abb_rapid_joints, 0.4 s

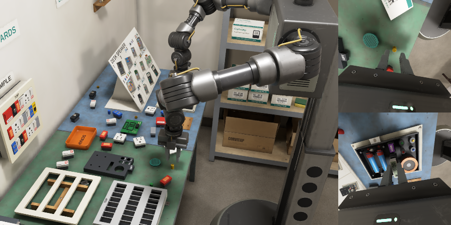R joints 81 31 -121 94 -55 -10 66, 491 -262 61, 1 0 -100, -100 7 -1, 15. L joints 81 25 -122 99 -56 -13 69, 455 208 56, -1 0 -100, -100 7 1, 29. Torso joints 882. Base. Camera 311 1331 1045, 12 -82 -56, -99 -15 2
T_ROB_R: MoveAbsJ [81.5,30.9,-120.8,93.5,-55.1,-9.7,65.6], vmax, fine, tool0;
T_ROB_R: g_MoveTo 14.5;
T_ROB_L: MoveAbsJ [80.7,24.9,-121.9,99.1,-55.8,-13.4,68.7], vmax, fine, tool0;
T_ROB_L: g_MoveTo 29.1;
Set_torso [882.5];
Set_base [0.0,0.0,0.0];

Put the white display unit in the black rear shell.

T_ROB_R: MoveAbsJ [79.9,30.4,-121.0,91.8,-54.0,-10.1,64.5], vmax, fine, tool0;
T_ROB_R: g_MoveTo 0.3;
Set_base [0.1,0.0,0.0];
